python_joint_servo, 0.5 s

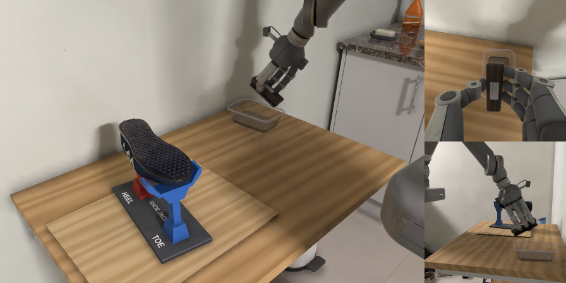R joints 30 43 11 92 18 26 27, 753 -197 159, 49 10 -87, 20 -98 0, 28, tips 0 -28 176, 30 23 178, 0 23 177, -30 24 177. Torso joints 782. Base. Camera -43 613 588, 70 -52 -49, -60 -80 -1
arm.servo_j([0.519, 0.755, 0.188, 1.597, 0.323, 0.458, 0.469])
arm.gripper.move(0.028)
arm.move_thumb(0.000, -0.028, 0.176)
arm.move_index(0.030, 0.023, 0.178)
arm.move_middle(0.000, 0.023, 0.177)
arm.move_ring(-0.030, 0.024, 0.177)
torso.move(0.782)
base.move(0.000, 0.000, 0.000)

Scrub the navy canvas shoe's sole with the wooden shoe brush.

arm.servo_j([0.525, 0.744, 0.194, 1.612, 0.327, 0.452, 0.466])
arm.gripper.move(0.013)
arm.move_thumb(0.000, -0.004, 0.166)
arm.move_index(0.030, 0.010, 0.173)
arm.move_middle(0.000, 0.008, 0.171)
arm.move_ring(-0.030, 0.014, 0.174)
base.move(0.044, 0.000, 0.000)
